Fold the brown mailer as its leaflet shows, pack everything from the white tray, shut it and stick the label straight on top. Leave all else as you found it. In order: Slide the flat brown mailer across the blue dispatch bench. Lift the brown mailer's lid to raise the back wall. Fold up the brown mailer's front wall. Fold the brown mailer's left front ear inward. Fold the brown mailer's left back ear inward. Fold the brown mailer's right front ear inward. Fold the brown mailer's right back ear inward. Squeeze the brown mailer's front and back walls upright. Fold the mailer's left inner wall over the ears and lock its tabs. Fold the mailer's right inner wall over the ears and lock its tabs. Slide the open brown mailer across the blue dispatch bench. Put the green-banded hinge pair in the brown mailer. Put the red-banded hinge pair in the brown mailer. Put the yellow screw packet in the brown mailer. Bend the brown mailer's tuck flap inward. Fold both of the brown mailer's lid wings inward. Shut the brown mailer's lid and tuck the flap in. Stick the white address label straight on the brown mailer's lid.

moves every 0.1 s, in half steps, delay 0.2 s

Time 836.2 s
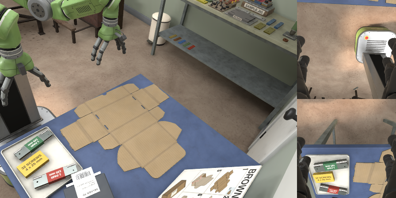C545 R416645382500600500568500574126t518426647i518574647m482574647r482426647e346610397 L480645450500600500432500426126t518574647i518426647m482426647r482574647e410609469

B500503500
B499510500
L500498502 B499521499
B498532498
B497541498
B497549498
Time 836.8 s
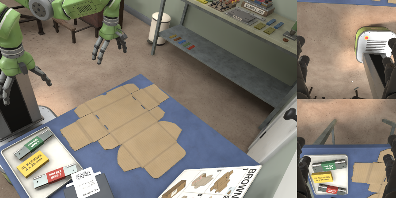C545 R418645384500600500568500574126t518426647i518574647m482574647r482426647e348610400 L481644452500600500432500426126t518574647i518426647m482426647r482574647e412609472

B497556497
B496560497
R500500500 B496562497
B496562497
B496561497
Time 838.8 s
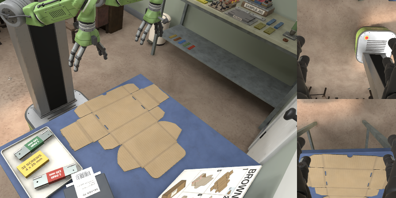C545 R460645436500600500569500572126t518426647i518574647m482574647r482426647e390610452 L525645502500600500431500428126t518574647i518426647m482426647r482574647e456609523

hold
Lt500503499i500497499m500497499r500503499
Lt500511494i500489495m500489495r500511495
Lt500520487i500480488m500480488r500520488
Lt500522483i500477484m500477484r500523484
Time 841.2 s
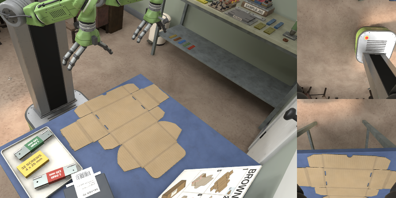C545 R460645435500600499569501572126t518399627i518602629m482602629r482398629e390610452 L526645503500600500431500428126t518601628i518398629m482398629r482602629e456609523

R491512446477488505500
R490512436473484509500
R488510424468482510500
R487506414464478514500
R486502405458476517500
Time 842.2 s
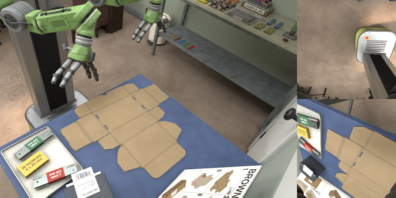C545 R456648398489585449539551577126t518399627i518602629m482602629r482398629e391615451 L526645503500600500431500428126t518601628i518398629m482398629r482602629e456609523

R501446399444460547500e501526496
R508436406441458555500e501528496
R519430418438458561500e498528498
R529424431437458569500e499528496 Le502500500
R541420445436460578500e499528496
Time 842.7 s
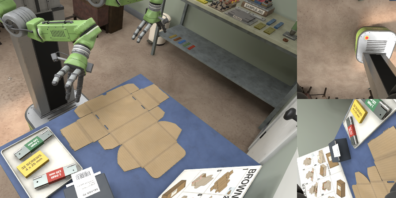C545 R455635370487546412488587548126t518399627i518602629m482602629r482398629e392621450 L526645503500600500431500428126t518601628i518398629m482398629r482602629e456609523

R553412460432462590500e499530494 Le502498500
R567412478427466601500e499528494
R579416498421472613500e499530492 Le500498500
R592434518418480623500e501528492
R601458531413486630500e501530490 Le502498500
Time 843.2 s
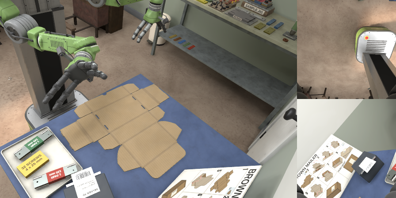C545 R468613356508489401422561487126t518399627i518602629m482602629r482398629e392627448 L526645503500600500431500428126t518601628i518398629m482398629r482602629e456609523

R608496540410492636500e499528490
R607534544408496637500e499528490 Le502500500
R600574541408498639500e499526490
R583608529410500640500e497524490 Le502500500
R563634514412500636500e500522488 Le502498500
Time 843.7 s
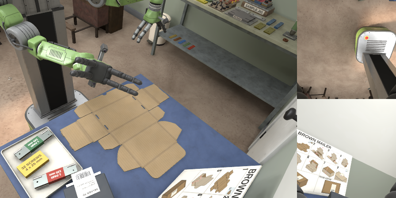C545 R495606364554458427424440478126t518399627i518602629m482602629r482398629e393634446 L526645503500600500431500428126t518601628i518398629m482398629r482602629e456610523

R540638499423496627500e504514486
R520628484439494615500e508510483 Le502498500
R507598475460492596500e517502480
R500568470476490578500e523496475
R494544467490492565500e528492471 Le502502498
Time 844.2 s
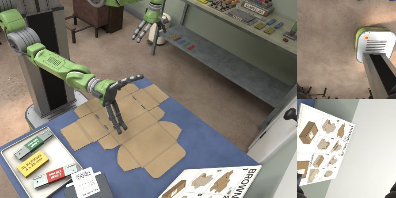C545 R511638367585499447523411539126t518399627i518602629m482602629r482398629e393638443 L526645502500600500431500428126t518601628i518398629m482398629r482602629e456610523

R486530468497492558500e530488470
R476520469499494554500e528486469 Le502498500
R468518470497494554500e526484469
R460512469497496552500e526486469 Le502498500
R451508470498496550500e526484473
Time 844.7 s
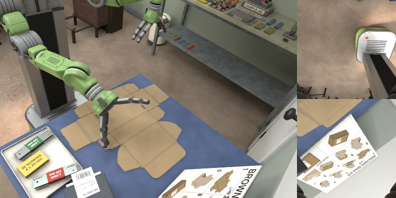C545 R509652358577540451563443552126t518399627i518602629m482602629r482398629e399637436 L526645502500600500431500428126t518601628i518398629m482398629r482602629e456610523

R447502471498496548500e524482471
R443500473498498546500e522482473
R441494472499498542500e522486473 Le502500498
R441490476499498540500e519484476
R442488479499498538500e517482478
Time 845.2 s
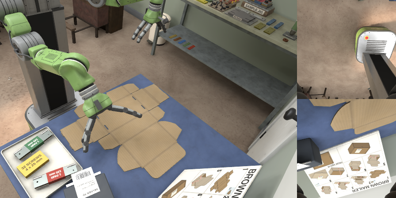C545 R496655351556568452579475556126t518399627i518602629m482602629r482398629e405633429 L526645502500600500431500428126t518601628i518398629m482398629r482602629e456610523

R444486479500500534500e517482480
R446482481500500532500e515486480
R450482483498500528500e514490482 Le502500498
R453482486499500526500
R457484486499500522500
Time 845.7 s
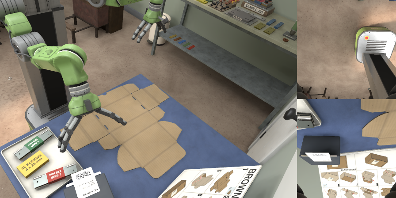C545 R481652345533581452582501557126t518399627i518602629m482602629r482398629e408630424 L526645502500600500431500428126t518601628i518398629m482398629r482602629e456610523

R463484489499502520500
R471486492500502516500
R478488495500500512500
R484492496499500508500
R490494499
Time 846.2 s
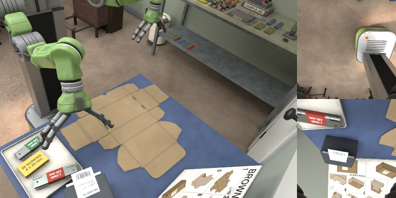C545 R471649342517586451580517557126t518399627i518602629m482602629r482398629e410627421 L526645502500600500431500428126t518601628i518398629m482398629r482602629e456609523

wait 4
R498498502
hold
hold
Rt500501500i500499500m500499500r500501500 L498500498500506500500t500499500
R498504502t500507505i500493504m500493504r500507504 L500502482500536500500t500494505i500507504m500507504r500493504
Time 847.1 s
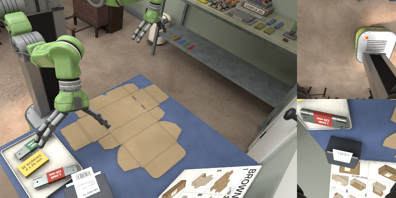C545 R469647341514586451580520557126t518399627i518602629m482602629r482398629e410627421 L526645502500600500431500428126t518601628i518398629m482398629r482602629e456609523

R498512502t500512510i500488508m500488508r500512508 L503504464500568500500t500488510i500513508m500513508r500487508
R498518502t500512510i500487508m500487508r500513508 L506504452500586500500t500489509i500512508m500512508r500488508
R498518502t500512509i500488508m500488508r500512508 L506504450500590502500t500488508i500511507m500511507r500489507
R498516502t500512508i500490507m500490507r500510507 L504504452500590502500t500487509i500510507m500510507r500490507
R496516501t500511507i500489507m500489507r500511507 L504504452498590502500t500488507i500513508m500513508r500487508
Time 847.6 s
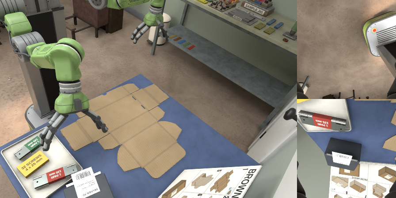C545 R469650341514586451580520557126t518411637i518589637m482589637r482411637e409627421 L527646495500600500405500468126t518589637i518410637m482410637r482590637e459611521

R498516502t500505502i500489505m500489505r500511505 L504504452498590500500t500498502i500503502m500503502r500497502
R498518502t500498499i500498501m500498501r500502501 L504504452498590500500t500494502i500515506m500515506r500485506
R498518502t500500501i500498501m500498501r500502501 L504504452498590500500t500502499i500503502m500503502r500497502
R498518502t500501501 L506504452498590502500t500498501i500503502m500503502r500497502e521496476
R498516500502500500500i500498501m500498501r500502501 L504504452500590502500t500499501e519490476
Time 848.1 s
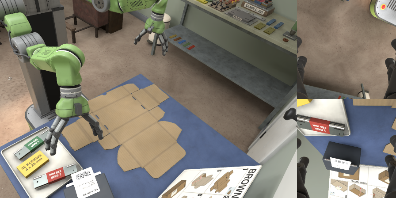C545 R469655341514586451580520557126t518420643i518577644m482577644r482423644e408629422 L528647482499600501411499545126t518577645i518425645m482425645r482575645e464612516

R498514502t500515505i500478507m500478507r500522507e500504500 L504506452500590500500t500494502i500514504m500514504r500486504e517488476
R498508502500500500500t500502501i500500501m500500501r500500501e500508500 L504508452498590500500t500483505i500531507m500531507r500469507e515490476
R498504502e502506502 L504508452498590500500t500500501i500497499m500497499r500503499e515488476
Rt500494498e502498500 L504506452498590500500t500505499e515484476
R498498502i500504498m500504498r500496498 L504510454500590500500e513486473
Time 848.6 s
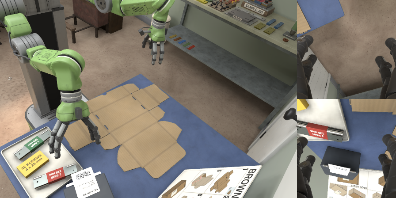C545 R468659341513586451580520557125t518428647i518569648m482569648r482431648e407630423 L530649470498600501470498595107t518567648i518443651m482443651r482557651e468610510

L504512454500590500500
L504514452500590502500
L506514452500590502500
L506516452500590500500
L504516454500590500500
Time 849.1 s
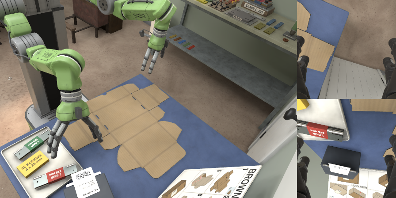C545 R468658341513586451580520557126t518424646i518576646m482576646r482424646e407630423 L531653457499600503547498588126t518575646i518425646m482425646r482575646e472608503

L504516454500590500500
L504516454500590500500
L504518454500590502500
L504518452500590502500
L504516452500590500500
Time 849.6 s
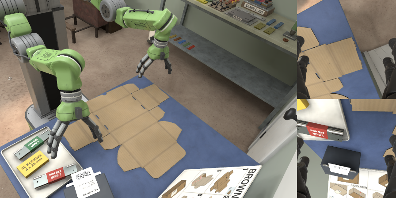C545 R468658341513586451580520557126t518424646i518576646m482576646r482424646e407630423 L533657445501600504596498528126t518575646i518425646m482425646r482575646e477612495

L504516452498592500500
L504516454498592500500
L504516454500590500500
L503516458500584500500
L502510472500554500500
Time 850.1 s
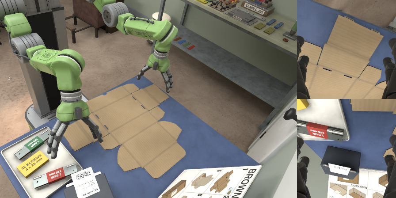C545 R468658341513586451580520557126t518424646i518576646m482576646r482424646e407630423 L535662432502600503587500450126t518575646i518425646m482425646r482575646e481614487

L499502490498522500500
hold
hold
hold
hold
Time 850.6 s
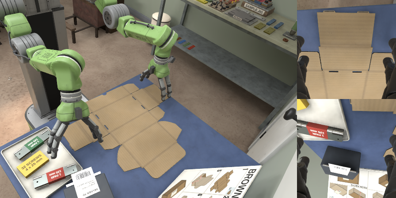C545 R468658341513586451580520557126t518424646i518576646m482576646r482424646e407630423 L535664427503600502566500425126t518575646i518425646m482425646r482575646e482614483

L498498504
hold
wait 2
R500516502 L499516504
R500534502 L499534504
R500546502 L499544504
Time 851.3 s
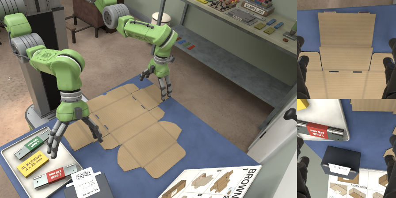C545 R468658341513586451580520557126t518424646i518576646m482576646r482424646e407630423 L535664428503600502567500425126t518575646i518425646m482425646r482575646e482614483

R500540500 L500540502500500500500t500499500i500501500m500501500r500499500
R500530502 L500530502
R498518502 L498518502
R499510504 L496510501
R497508506 L496508501t500497500i500504500m500504500r500496500
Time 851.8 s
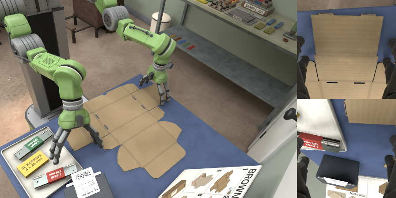C545 R469668341513586451580520557126t518424646i518576646m482576646r482424646e406632424 L535673428502600503567500426126t518574646i518426646m482426646r482574646e482617484

R499504510 L494504497t500495501i500507502m500507502r500493502
R498502514 L491500495t500484504i500523505m500523505r500477505
R496502516 L488498500t500473504i500540504m500540504r500460504
R492502513 L487500510t500476503i500536502m500539503r500461503
R486502516500498502500 L479508522500498500500t500490500i500519500m500524501r500476501
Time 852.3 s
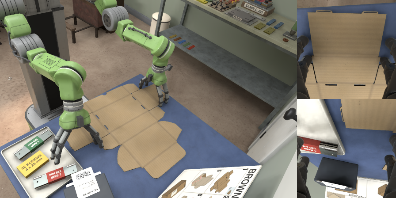C545 R469670343514586451580519557126t518424646i518576646m482576646r482424646e405632425 L535675427503600502567500426115t518567648i518435649m482432648r482568648e481617483

R481502522500496502500 L472508531t500502499i500503500m500507501r500491501
R474502531 L462508542500496500500t500508498i500492498m500497499r500500499e469538536
R469502538500496500500 L455508549500496500500t500509498i500489498m500494499r500501499e465542540
R466502542498494502500 L451508552500496500500t500508498i500488498m500492498r500502499
R467502540498494502500 L451508554500496500500t500503498i500491497m500492497r500504498
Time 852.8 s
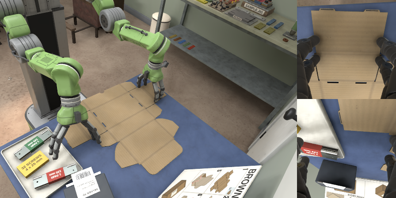C545 R465670347515586452579519558126t518424646i518576646m482576646r482424646e402635429 L530674432503600502568500426093t518558649i518448650m482444650r482561649e477622488

R467502540500494502500 L453506552500494500500t500505499i500491498m500487497r500509498
R472502533 L462504542m500489497r500508498
L479502522i500496499m500494499r500505499
L493502507m500497500
Ri500501499 Lm500498500
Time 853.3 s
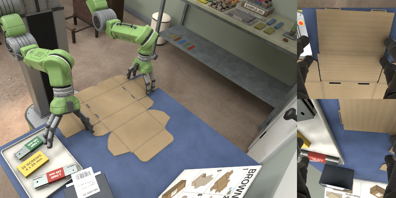C545 R458670357517586452577519561126t518424646i518576646m482576646r482424646e393640437 L519675444503600502571499429120t518568647i518432647m482431646r482570646e467629499

R500500500500500500500 L500500500500500500500m500499500r500501500
Lr500500501
Lm500501500
Lm500502500r500499501
Lr500498500
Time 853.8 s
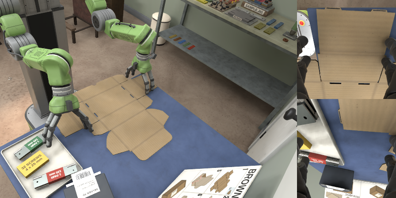C545 R457670357517586452577519561126t518424646i518575645m482576646r482424646e393640437 L518675444503600502570499429122t519569647i518431646m482428646r482572646e466630500

Ri500502500 Lm500502500
R498500504 L495500505r500498500
R495500507500498502500 L493500509502498500500m500502501r500497501
R488502515 L484500518
R481502522 L477500525502498502500r500497501
R481502522500498502500 L474500527m500501500r500496501
R486502518498496502500 L481502520500498500500m500501500
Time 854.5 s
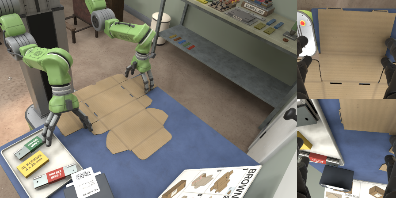C545 R456670358517586452576519562126t518424646i518576646m482576646r482424646e392640438 L517675446503600502571499430122t518569647i518431646m482431647r482571646e465630501

L489502511500498500500
Lm500499500r500496501
R498502502
Lr500496502
R498502502500500502500i500501499 Lt500501500i500499500m500499500r500498502
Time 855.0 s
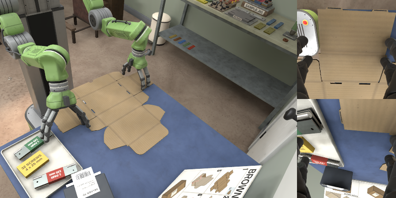C545 R454670361518586452575519563126t518424646i518576646m482576646r482424646e389641441 L513675450503600502572499430122t518569647i518431646m482431647r482570646e461631505

R498492502t500498499i500503498m500502499r500498499 L494482501500500500500t500506499i500495500m500495500r500503501
R498478502t500502501i500499501m500498501r500502501 L484456498496500498500t500507499m500494500r500504501
R502460500t500509501i500492501m500493501r500507501 L461444491489500491500t500504500r500504500
R504450501500498498500t500514501i500487502m500487501r500513501 L433452485480502481500m500499500
R512454498505498495500t500512500i500488500m500488500r500512500 L408462480471504474500t500499500m500501500r500501499
